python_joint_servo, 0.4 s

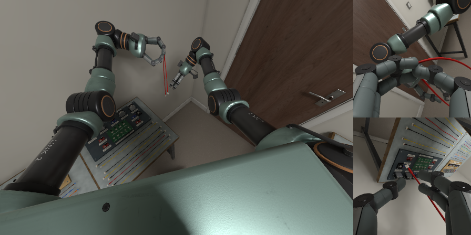R joints 55 2 47 42 -109 -139, 631 -113 310, -16 63 -76, -81 35 47, 18, tips 0 -18 145, 12 17 146, -12 17 146. L joints 67 -10 38 73 -103 -28, 619 -78 509, -30 -91 -28, -67 40 -62, 0, tips 0 9 129, 12 0 131, -12 0 131. Torso joints 889. Base. Camera 123 -17 812, 49 -11 -86, -22 -98 0
right.servo_j([0.958, 0.037, 0.818, 0.742, -1.906, -2.421])
right.gripper.move(0.018)
right.move_thumb(0.000, -0.018, 0.145)
right.move_index(0.012, 0.017, 0.146)
right.move_middle(-0.012, 0.017, 0.146)
left.servo_j([1.176, -0.170, 0.658, 1.272, -1.804, -0.491])
left.gripper.move(0.000)
left.move_thumb(0.000, 0.009, 0.129)
left.move_index(0.012, 0.000, 0.131)
left.move_middle(-0.012, 0.000, 0.131)
torso.move(0.889)
base.move(0.000, 0.000, 0.000)

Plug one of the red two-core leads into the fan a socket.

right.servo_j([0.789, -0.091, 1.082, 0.494, -1.866, -2.277])
right.gripper.move(0.020)
right.move_thumb(0.000, -0.019, 0.145)
right.move_index(0.012, 0.018, 0.146)
right.move_middle(-0.012, 0.018, 0.146)
left.servo_j([1.180, -0.171, 0.649, 1.271, -1.802, -0.495])
left.move_thumb(0.000, -0.006, 0.119)
left.move_index(0.012, 0.013, 0.121)
left.move_middle(-0.012, 0.013, 0.122)
